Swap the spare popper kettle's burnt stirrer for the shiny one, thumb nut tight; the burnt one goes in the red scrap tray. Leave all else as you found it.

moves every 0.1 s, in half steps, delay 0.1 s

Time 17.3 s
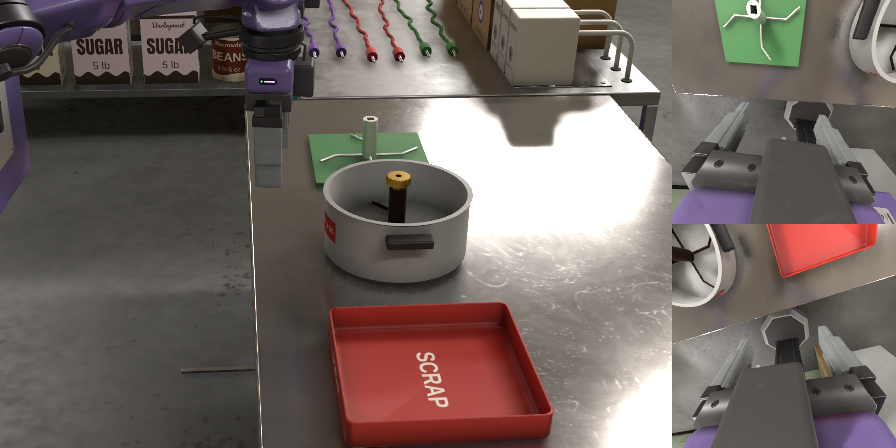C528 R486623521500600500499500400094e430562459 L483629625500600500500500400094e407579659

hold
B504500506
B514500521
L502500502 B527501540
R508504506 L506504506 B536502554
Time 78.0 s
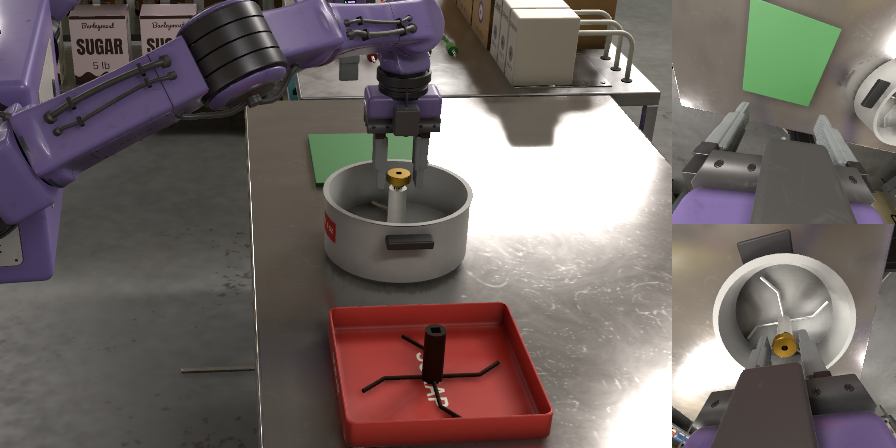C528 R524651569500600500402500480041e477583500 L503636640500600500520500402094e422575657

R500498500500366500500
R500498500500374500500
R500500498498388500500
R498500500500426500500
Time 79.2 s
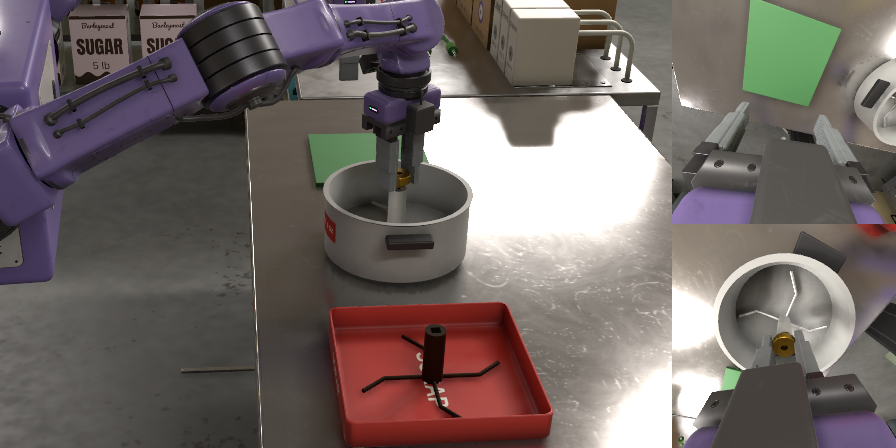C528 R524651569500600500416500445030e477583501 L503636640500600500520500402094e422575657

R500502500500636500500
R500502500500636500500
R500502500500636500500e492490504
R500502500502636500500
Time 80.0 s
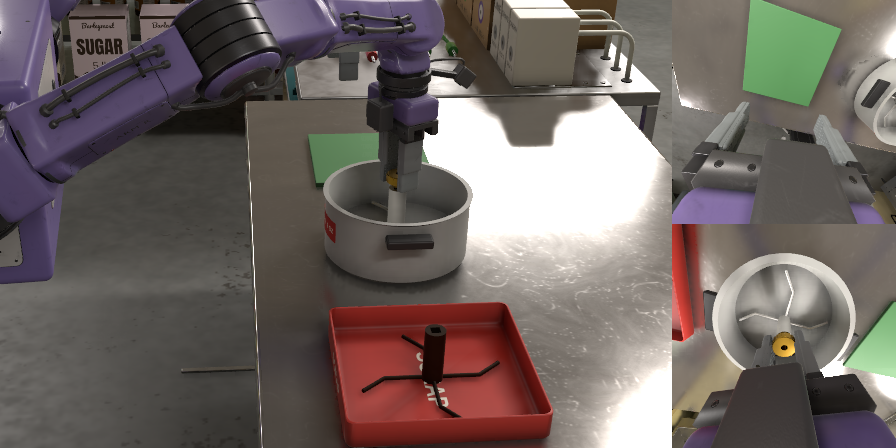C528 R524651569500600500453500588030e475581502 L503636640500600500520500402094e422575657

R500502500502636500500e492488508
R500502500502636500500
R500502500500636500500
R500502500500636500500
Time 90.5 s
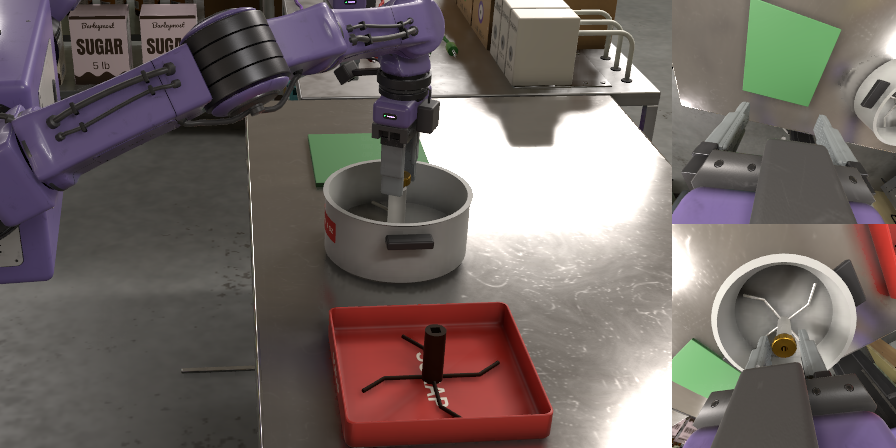C528 R524652569500600500469500405041e478584500 L504636640500600500520500402094e422575657

R500500500500526500500
R500500500500572500500
R500500500500608500500e494492504
R500500500500626500500
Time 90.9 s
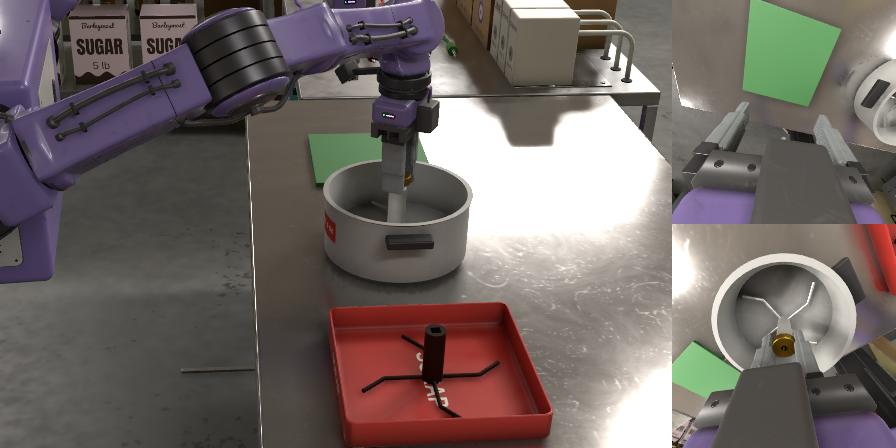C528 R524652569500600500453500412030e478585500 L504636640500600500520500402094e422575657

R500500500500634500500
R500500500500636500500
R500500500500636500500
R500500500500636500500
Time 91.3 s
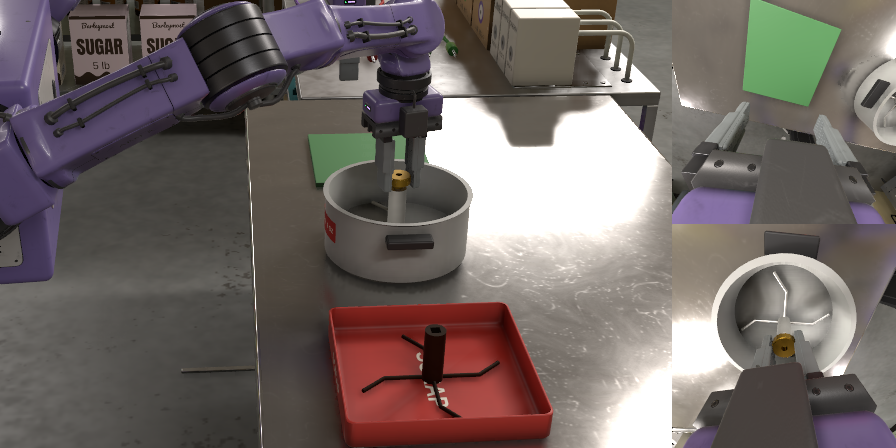C528 R524652569500600500404500473030e477584501 L504636640500600500520500402094e422575657

R500500500500636498500e494490504
R500500500500636498500
R500500500500636498500
R500500500500636498500
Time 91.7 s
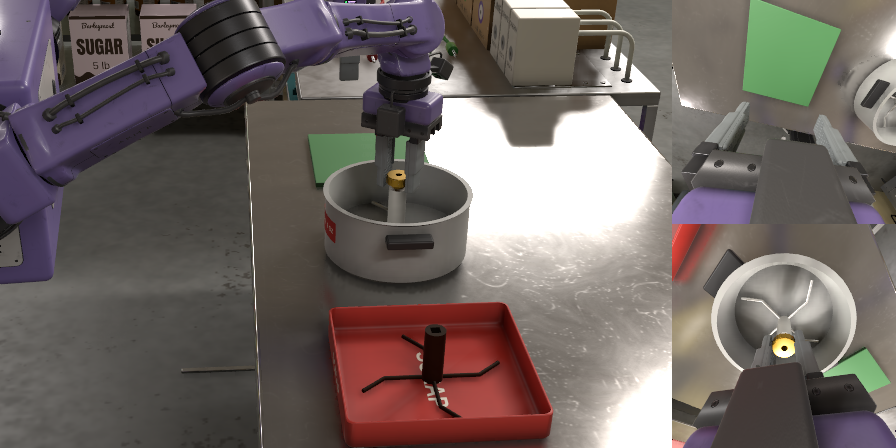C528 R524652569500600500422500562030e476582501 L504636640500600500520500402094e422575657

R500500500500636498500e492490506
R500500500500636500500
R500500500500636500500
R500500500500636500500
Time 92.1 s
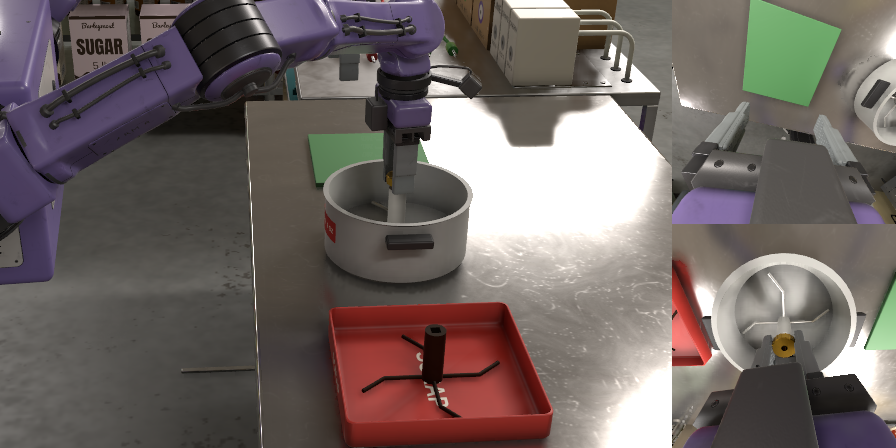C528 R524652569500600500483500598030e475581502 L503636640500600500520500402094e422575657

R500500500500636500500
R500500500500636500500e490486510
R500500500500636500500
R500500500500636500500
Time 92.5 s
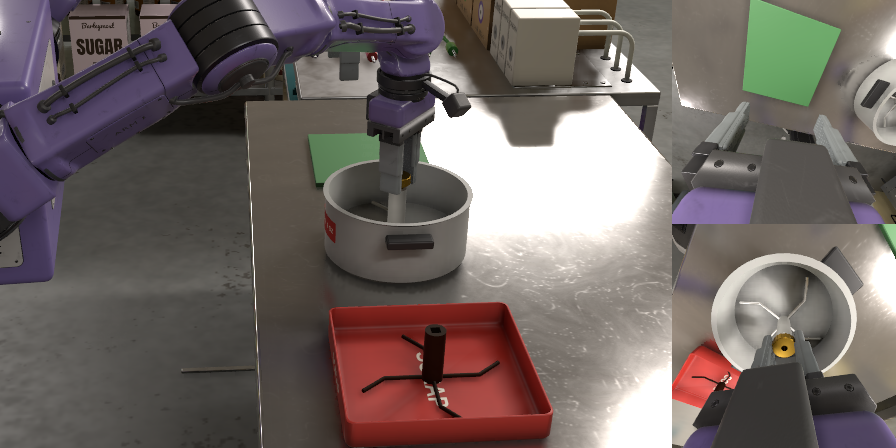C528 R524652569500600500561500579030e474580503 L504636640500600500520500402094e422575657

R500500500500636500500
R500502500500636500500
R500502500500636500500
R500502500500634500500
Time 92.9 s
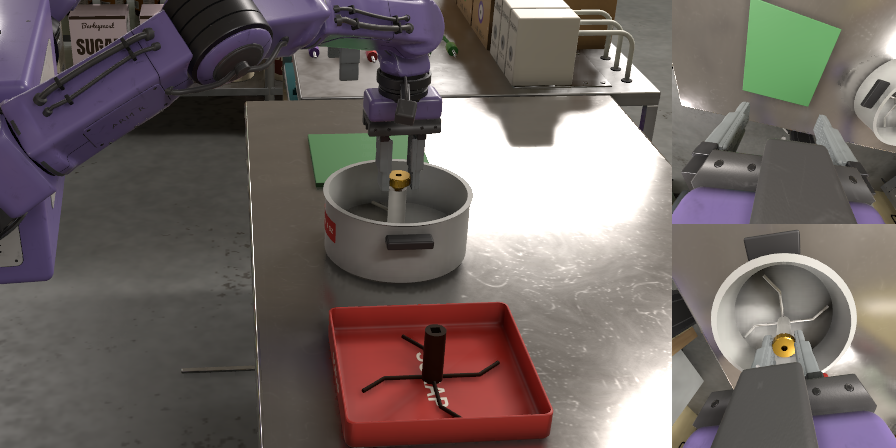C528 R524652569500600500600500508030e473578505 L504636640500600500520500402094e422575657

R500502500500628500500e486488514
R500502500500612500500
R500502500500574500500
R500502500500536500500
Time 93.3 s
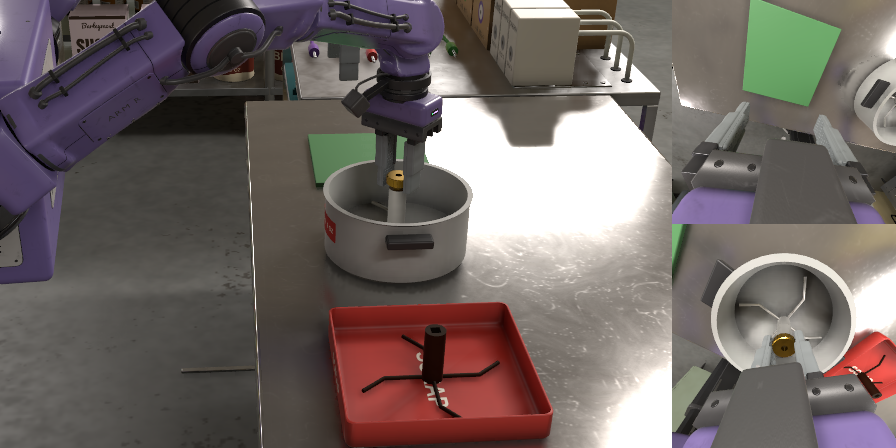C528 R524652569500600500579500438030e471576507 L503636640500600500520500402094e422575657

hold
hold
R500500500500500500500
R500500500500494500511
R500500500500462500500
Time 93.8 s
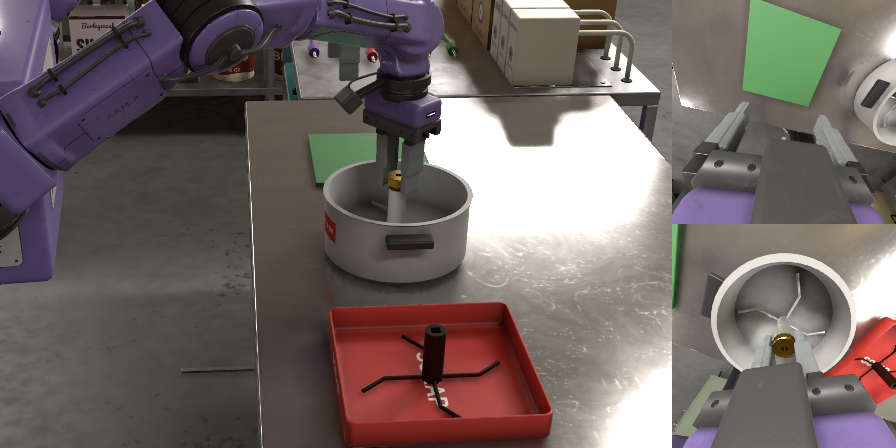C528 R524652569500600500573500431030e470576508 L504636640500600500520500402094e422575657

R500500500500426500500
R500500500500392500500
R500500500500376500500
R500500500500368500500
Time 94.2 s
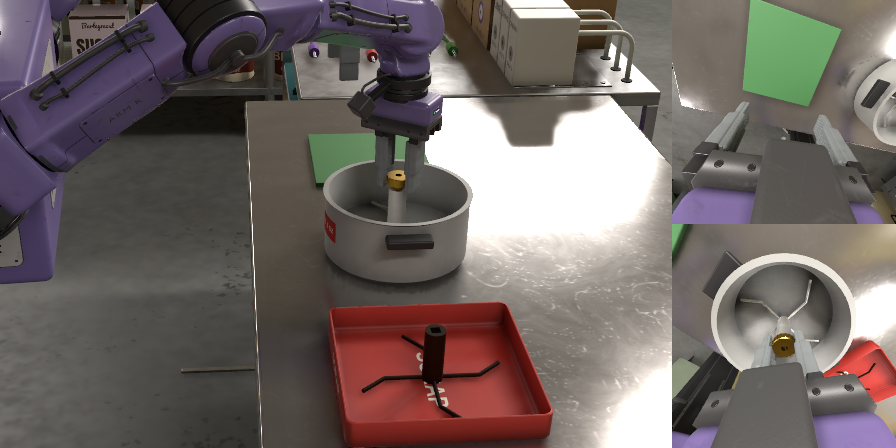C528 R524652569500600500596500471030e472577506 L504636640500600500520500402094e422575657

R500502500500364500500
R500500500500364500500e506506492
R500500498500364500500
R500500498500364498500
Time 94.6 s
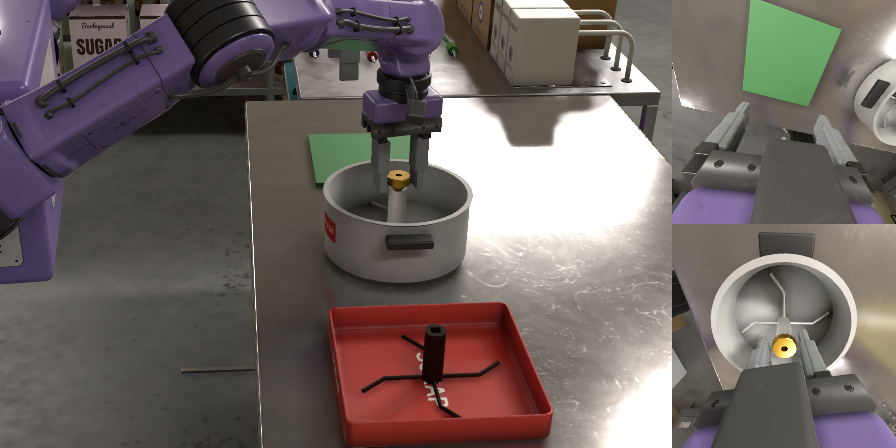C528 R524652569500600500591500541041e474579504 L504636640500600500520500402094e422575657

R500500500500364500500
R500500500500364500500
R500498500500364500500
R500500500500364498500
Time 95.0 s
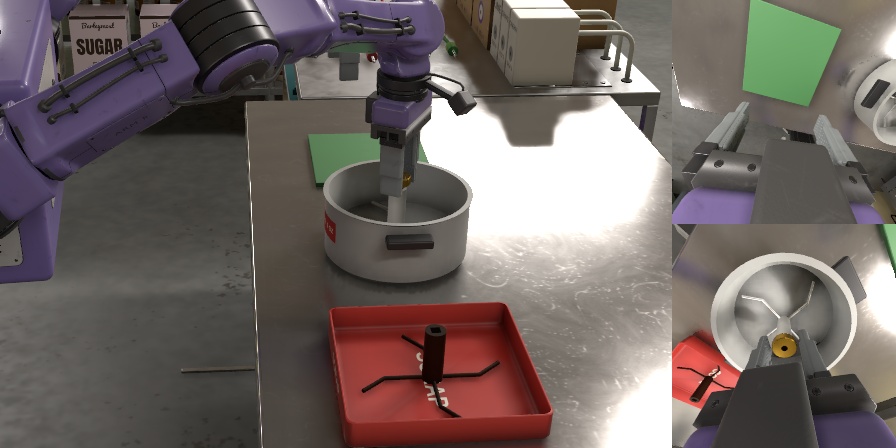C528 R524652569500600500531500595041e475580503 L504636640500600500520500402094e422575657

R498500500500364500500
R500500500500364500500
R500500500500364500500e502504498
R500500500500364500500
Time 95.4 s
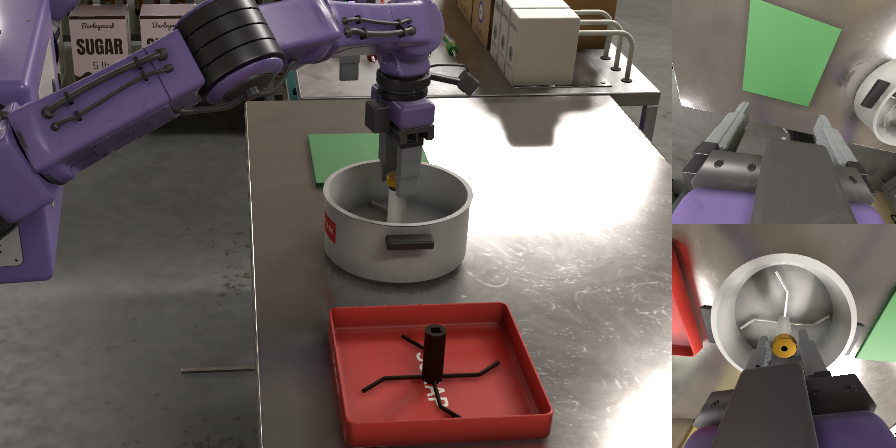C528 R524652569500600500450500587041e476582501 L504636640500600500520500402094e422575657

R500500500500364500500
R500500500500364500500
R500500498500364500500
R500500498500364500500
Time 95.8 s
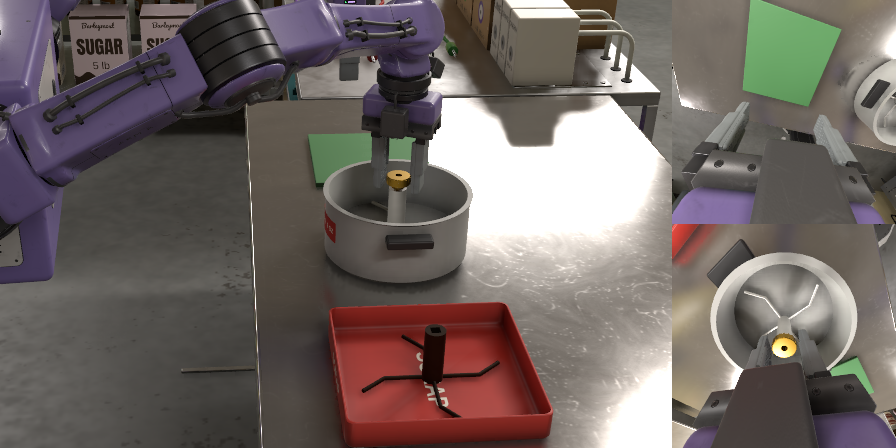C528 R524652569500600500402500521041e477583501 L504636640500600500520500402094e422575657

R500500500500364500500
R500500500500364500500
R500500500500366500500
R500498500500374500500e500500500
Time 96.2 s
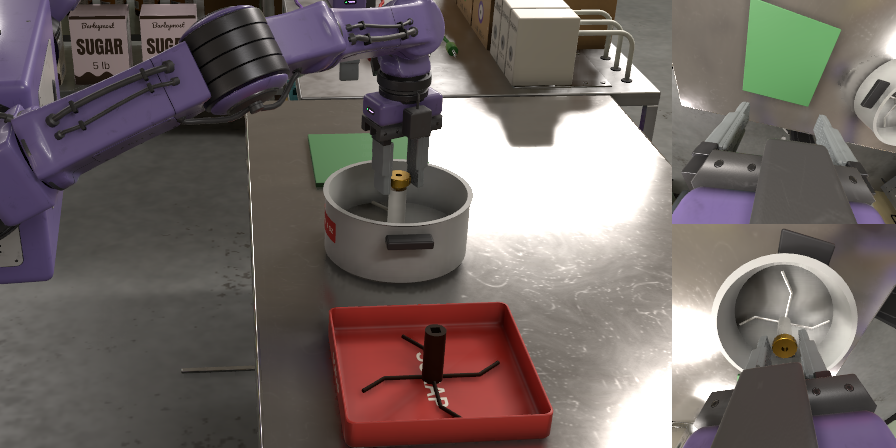C528 R524652569500600500419500442041e478584500 L504636640500600500520500402094e422575657

R500498500500388500500
R500498500500426500500
R498500500500468500460
R500500500500524500500
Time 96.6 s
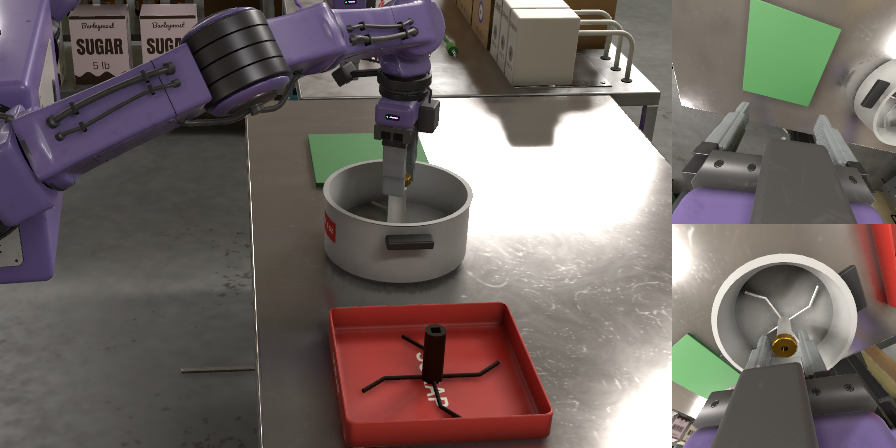C528 R524652569500600500474500403041e478585500 L504636640500600500520500402094e422575657

R500500500500568500500
R500500500500604500500
R500500500500620500500
R500500500500628500500
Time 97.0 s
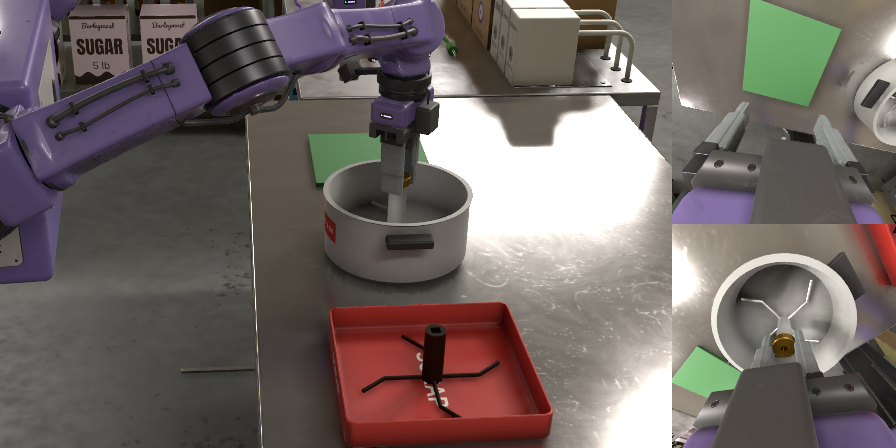C528 R524652569500600500447500415030e478584500 L504636640500600500520500402094e422575657

R500502500500630500500e494492504
R500502500500630500500
R500502500500630500500
R500502500500630500500
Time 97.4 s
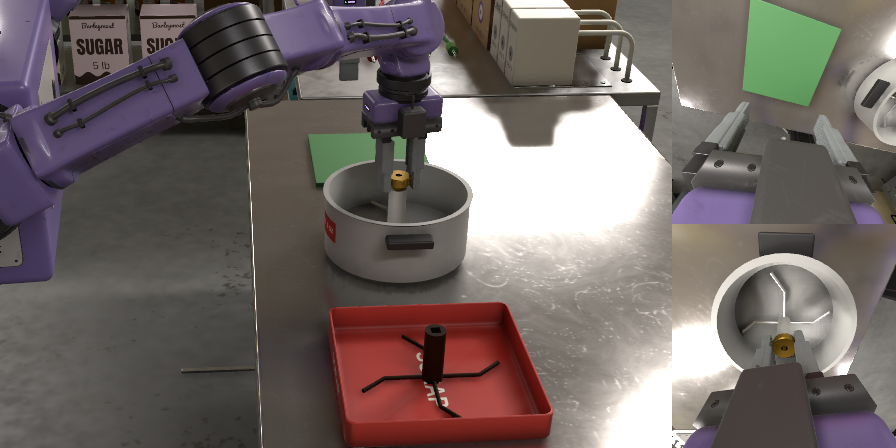C528 R524652569500600500402500478030e477583501 L503636640500600500520500402094e422575657

R500502500500630500500
R500502500500630500500
R500502500500630500500e494492506
R500502500500630500500
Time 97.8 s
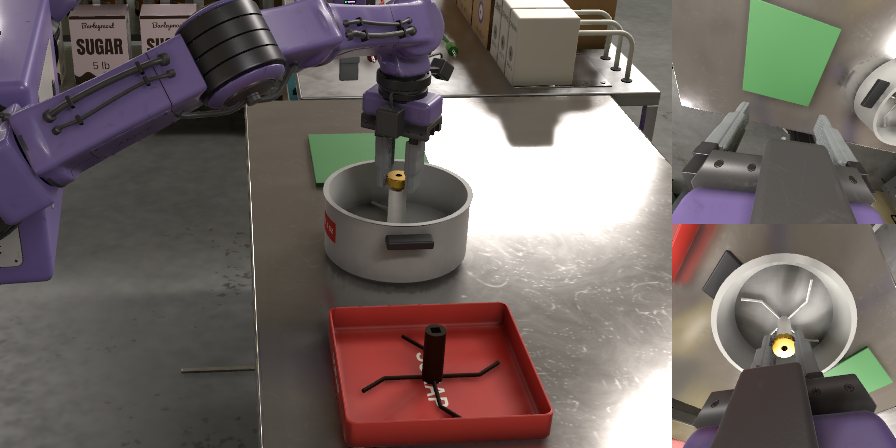C528 R524652569500600500416500554030e477583501 L503636640500600500520500402094e422575657

R500502500500630500500
R500502500500630500500
R500502500500630500500
R500502500500630500500e490488508
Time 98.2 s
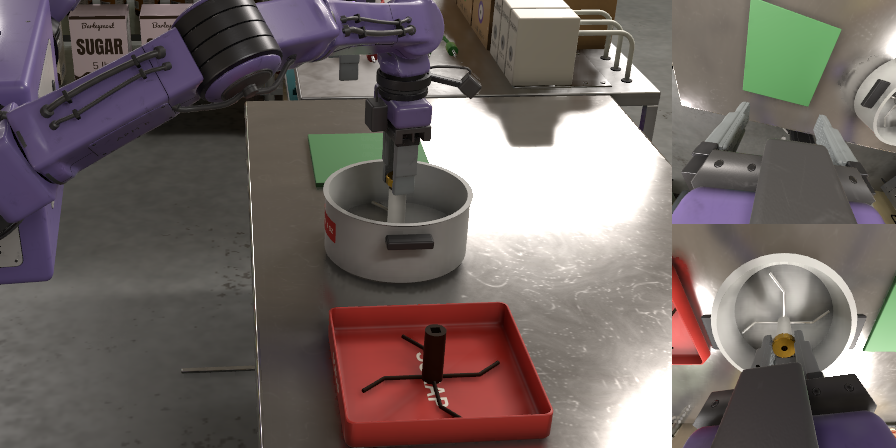C528 R524652569500600500480500598030e476581502 L503636640500600500520500402094e422575657

R500502500500628500500
R500502500500612500500
R500502500500592500500
R500502500500568500500
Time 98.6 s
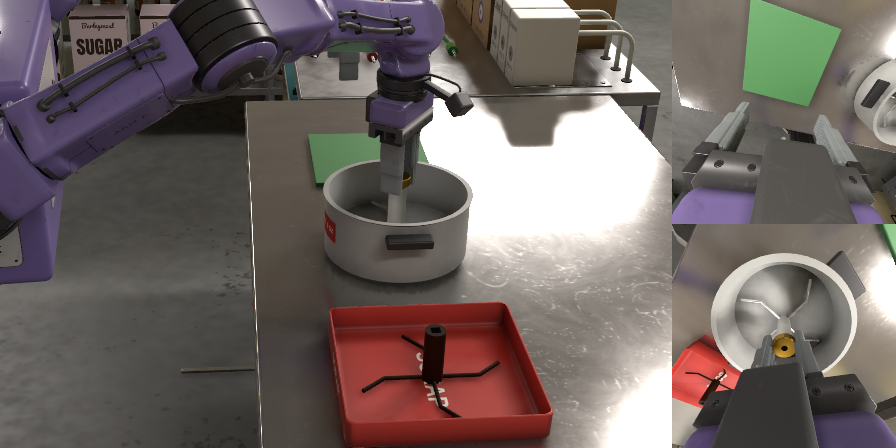C528 R524652569500600500554500584030e474580504 L503636640500600500520500402094e422575657

R500502500500552500500
R500502500500542498500
R500502500500540498500
R500502500500540500500
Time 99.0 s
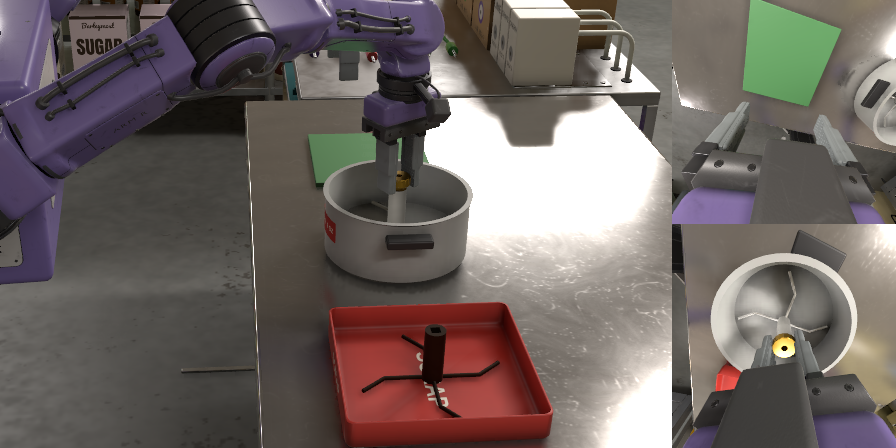C528 R524652569500600500583500556030e474579504 L503636640500600500520500402094e422575657

R500502500500540500500
R500502500500538500500
R500502500500538500500
R500502498500538500500
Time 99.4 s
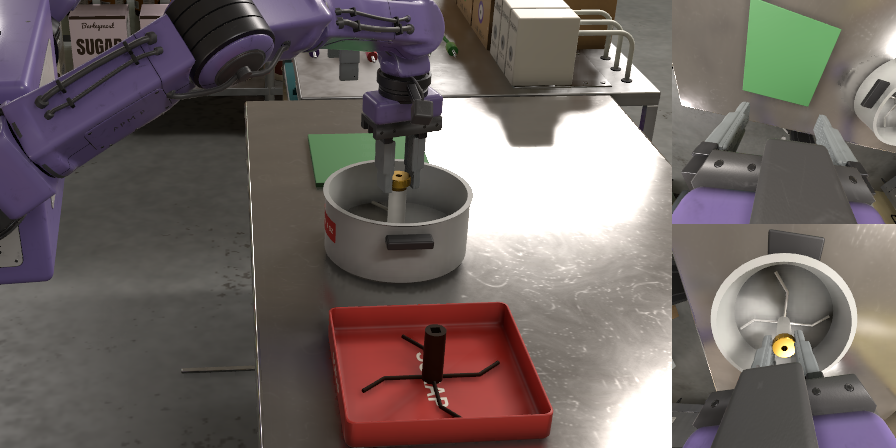C528 R524652569500600500593500537030e473579505 L504636640500600500520500402094e422575657

R500502498500540500500
R500502498500540500500
R500502500500540498500
R500502500500538498500
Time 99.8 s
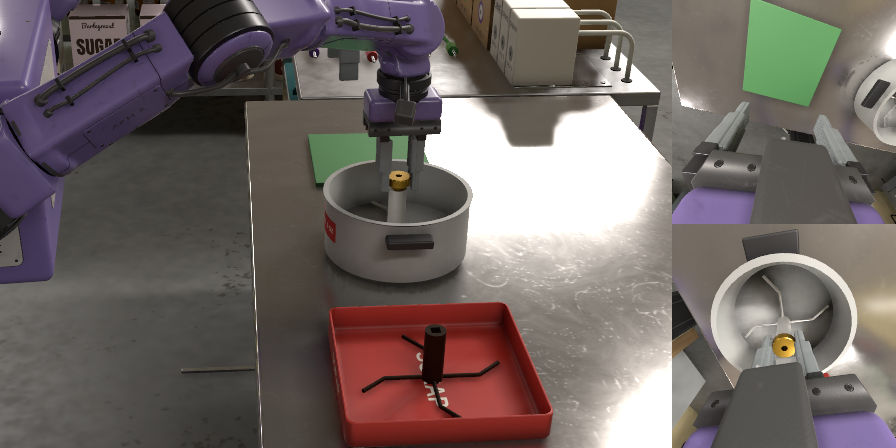C528 R524652569500600500599500514030e473578505 L503636640500600500520500402094e422575657

R500502500500538500500
R500500500500538500500
R500500500500540498500
R500500500500540498500
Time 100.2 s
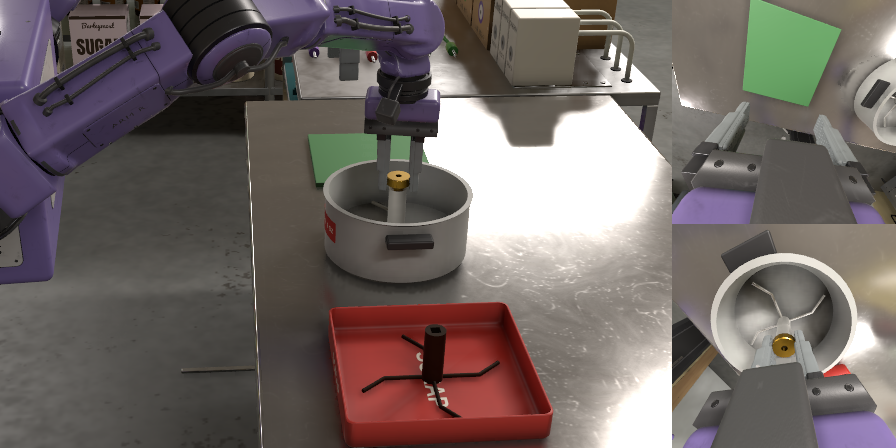C528 R524652569500600500599500490030e473578505 L503636640500600500520500402094e422575657

R500500498500540500500e492492506
R500500498500540500500
R500500498500544500500
R500500498500546500500
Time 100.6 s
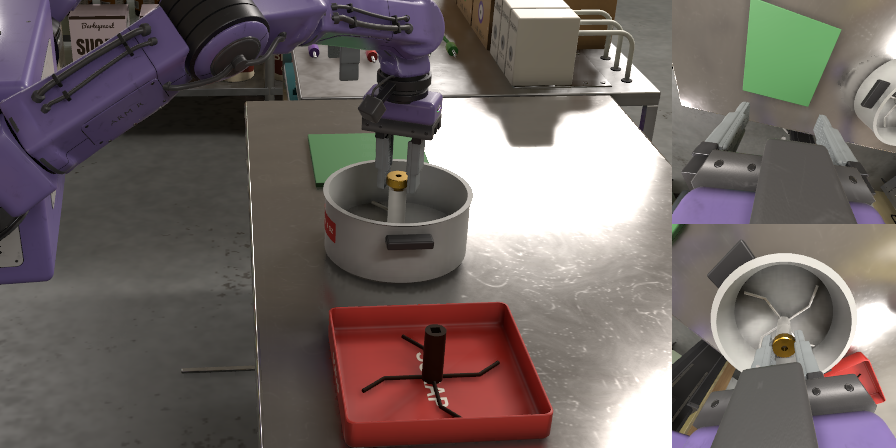C528 R524652569500600500594500466030e472577506 L504636640500600500520500402094e422575657

R500500500500546500500
R500500500500538500500
R500500500500486500500
hold
